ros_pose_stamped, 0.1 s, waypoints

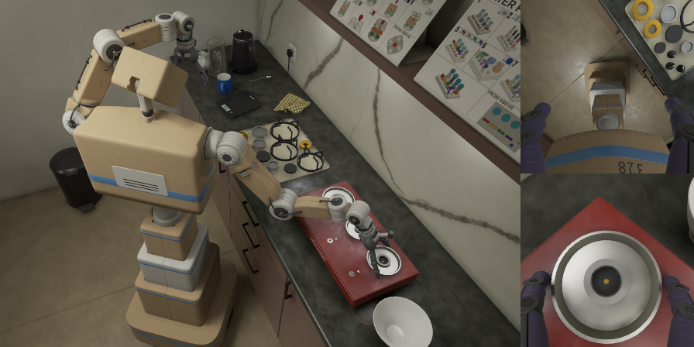R -47 -875 91, -12 -56 -82, -98 21 0, 126, tips 0 -75 146, 0 73 147. L 347 -14 455, 0 0 -100, 0 -100 0, 126, tips 0 75 146, 0 -74 147. Base. Camera -925 -585 1333, 68 14 -72, 23 -97 3
right_pose: {position: {x: -0.0474, y: -0.8750, z: 0.0911}, orientation: {x: 0.600, y: -0.742, z: 0.190, w: 0.233}}
right_gripper: {position: 0.1261}
right_thumb: {thumb_x: 0.0000, thumb_y: -0.0749, thumb_z: 0.1464}
right_index: {index_x: 0.0000, index_y: 0.0735, index_z: 0.1471}
left_pose: {position: {x: 0.3467, y: -0.0136, z: 0.4549}, orientation: {x: -1.000, y: 0.000, z: 0.001, w: 0.001}}
left_gripper: {position: 0.1261}
left_thumb: {thumb_x: 0.0000, thumb_y: 0.0746, thumb_z: 0.1460}
left_index: {index_x: 0.0000, index_y: -0.0741, index_z: 0.1465}
base: {forward: 0.0000, left: 0.0000, turn_left: 0.000}

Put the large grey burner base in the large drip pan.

right_pose: {position: {x: -0.0448, y: -0.8737, z: 0.1042}, orientation: {x: 0.600, y: -0.741, z: 0.191, w: 0.232}}
right_thumb: {thumb_x: 0.0000, thumb_y: -0.0689, thumb_z: 0.1464}
right_index: {index_x: 0.0000, index_y: 0.0685, index_z: 0.1471}
left_pose: {position: {x: 0.3468, y: -0.0136, z: 0.4550}, orientation: {x: -1.000, y: 0.000, z: 0.000, w: 0.001}}
base: {forward: -0.0001, left: -0.0003, turn_left: 0.001}
